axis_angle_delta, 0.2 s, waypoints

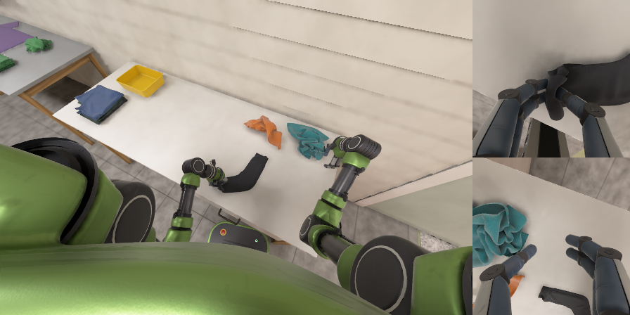R 560 -349 946, 0 0 -100, -99 -15 0, 45, tips 0 -32 145, 12 31 147, -12 31 147. L 353 171 834, 2 -5 -100, 30 -95 5, 3, tips 0 10 145, 12 -11 146, -12 -8 147. Base. Camera 96 14 1645, 47 11 -88, 22 -97 0

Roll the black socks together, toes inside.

right position: 0.0 0.0 0.0; gripper: 4.5; thumb: 0.0 0.0 0.0; index: 0.0 0.0 0.0; middle: 0.0 0.0 0.0
left position: 0.0 -0.2 0.8; rotation: 0.94 0.35 0.00 4.2; gripper: 0.0; thumb: 0.0 -1.2 -0.5; index: 0.0 0.9 -0.3; middle: 0.0 1.0 -0.4
base: 0.0 0.0 0.0
